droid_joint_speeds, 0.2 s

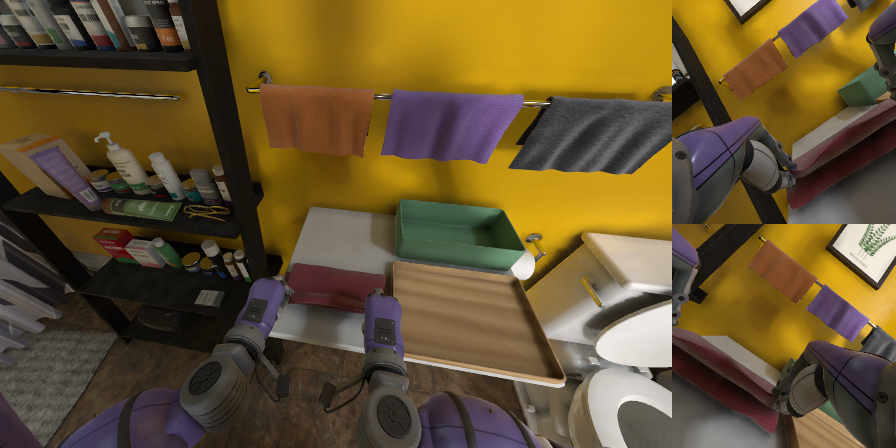R joints 49 32 -84 126 -49 -88 84, 406 -31 64, 61 0 -80, 80 0 61, 1, tips 14 35 126, 24 49 125, 8 52 126, -10 44 55. L joints 5 40 -30 134 -48 -49 73, 405 167 63, 60 0 -80, -80 0 -60, 0, tips 16 -35 125, 25 -50 126, 5 -51 125, -10 -43 56. Torso joints 410. Base. Head 9 45. Camera 174 13 533, 70 11 -70, 16 -99 0

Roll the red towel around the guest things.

[-0.07, 0.00, -0.07, 0.07, -0.19, -0.08, -0.04, 1.00, 0.000, 0.000, 0.000, 0.000, 0.000, 0.000, 0.000, 0.000, 0.000, 0.000, 0.000, 0.000, -0.16, 0.00, 0.03, 0.09, -0.20, 0.02, 0.07, 1.00, 0.000, 0.000, 0.000, 0.000, 0.000, 0.000, 0.000, 0.000, 0.000, 0.000, 0.000, 0.000, 0.000, 0.000, 0.000, 0.00, 0.00, 0.00]
